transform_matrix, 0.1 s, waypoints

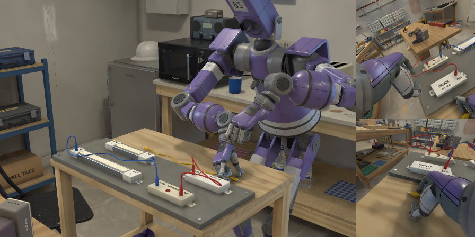R 471 180 -2, -3 47 -88, 100 5 0, 20, tips 17 22 106, 17 71 108, 6 43 74, -10 40 66. L 579 271 186, 6 -22 -97, -100 4 -7, 12, tips 18 -28 107, 17 -66 108, 6 -43 74, -10 -40 66. Base. Camera 1595 1092 689, -65 -69 -31, -72 69 -1
right matrix: -0.046 0.999 -0.027 0.471 0.882 0.053 0.469 0.180 0.470 -0.002 -0.883 -0.002; gripper: 0.020; thumb: 0.017 0.022 0.106; index: 0.017 0.071 0.108; middle: 0.006 0.043 0.074; ring: -0.010 0.040 0.066
left matrix: -0.058 -0.997 0.060 0.579 -0.975 0.044 -0.218 0.271 0.214 -0.071 -0.974 0.186; gripper: 0.012; thumb: 0.018 -0.028 0.107; index: 0.017 -0.066 0.108; middle: 0.006 -0.043 0.074; ring: -0.010 -0.040 0.066
base: 0.000 0.000 0.000

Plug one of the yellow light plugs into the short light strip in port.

right matrix: -0.046 0.999 -0.027 0.473 0.881 0.053 0.469 0.181 0.470 -0.002 -0.883 -0.002; gripper: 0.017; thumb: 0.017 0.023 0.106; index: 0.017 0.066 0.108; middle: 0.006 0.043 0.075; ring: -0.010 0.040 0.067
left thumb: 0.017 -0.028 0.107; middle: 0.006 -0.044 0.074
